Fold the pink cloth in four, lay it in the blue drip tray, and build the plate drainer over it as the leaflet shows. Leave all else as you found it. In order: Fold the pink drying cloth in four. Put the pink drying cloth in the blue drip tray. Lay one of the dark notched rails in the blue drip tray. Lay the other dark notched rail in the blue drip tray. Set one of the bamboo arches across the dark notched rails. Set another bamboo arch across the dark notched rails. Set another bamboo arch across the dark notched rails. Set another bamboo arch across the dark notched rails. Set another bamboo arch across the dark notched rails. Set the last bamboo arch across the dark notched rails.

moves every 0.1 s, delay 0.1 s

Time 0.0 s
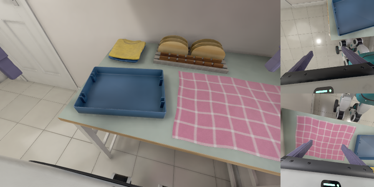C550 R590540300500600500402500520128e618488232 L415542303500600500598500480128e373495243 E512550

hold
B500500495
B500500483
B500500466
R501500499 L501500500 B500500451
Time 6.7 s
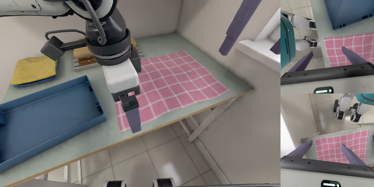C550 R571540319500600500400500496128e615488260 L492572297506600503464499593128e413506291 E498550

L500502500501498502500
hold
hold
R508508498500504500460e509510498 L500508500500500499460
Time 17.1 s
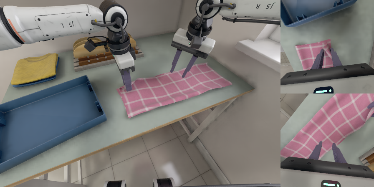C550 R543587353494599513413488549044e599510291 L487592338506600503463500593030e419522297 E498550

R467500472499485497500e488490503 L494500521
R461500467500482496500e485491505 L494492521
R462500467500482497500e483493506 L496483516500499500500
R462501467499482497500e479493507 L497481508500493500500
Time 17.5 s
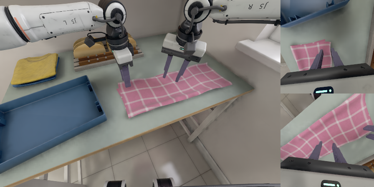C550 R530587342496599511405493529044e593507293 L485590345506600502463500593044e422521298 E498550

R461501467499482497500 L498485500499488500500
R462500468499482497500 L498492496499484500500
R463500468499482497500 L499498495499482500500
R463501468499482497500 L498501495499482500500
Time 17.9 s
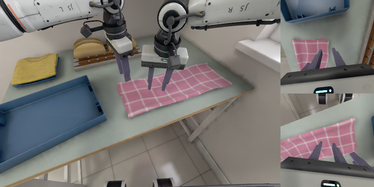C550 R513587327498600509400498502044e582504297 L484584345505600502445501584044e421519297 E498550

R463501469499482497500 L498502495499482500500e496496498
R464500470499483497500 L499502495499482500500e497495498
R467500472499484497500 L499501495499483500500
R474500478499487498500 L498501494499483499500
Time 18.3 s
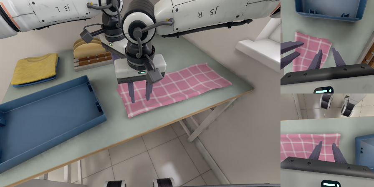C550 R497587314501600508403503475044e567503299 L483585343505600502424502565044e420517297 E498550

R481500484499491499500 L498501495499482499500
R490500491 L499501495499482500500
R497500497500499500500 L499502495499482500500
L498502494499482500500
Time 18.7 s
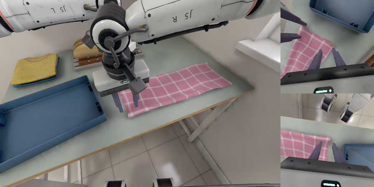C550 R490587308502600508407505464044e561503299 L483586341505600502409504542044e418517296 E498550

L498501494499482500500
L498501495499482500500
L498501495499483500500
L499501495499483499500
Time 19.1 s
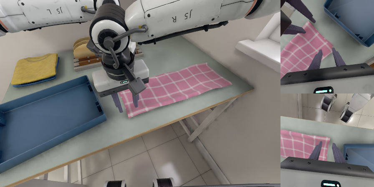C550 R490587308502600508407505464044e561503299 L482586338505600502401504515044e416516295 E498550

L499501494498482499500
L498501495498482500500
L498501495499482500500
L499501495499483500500
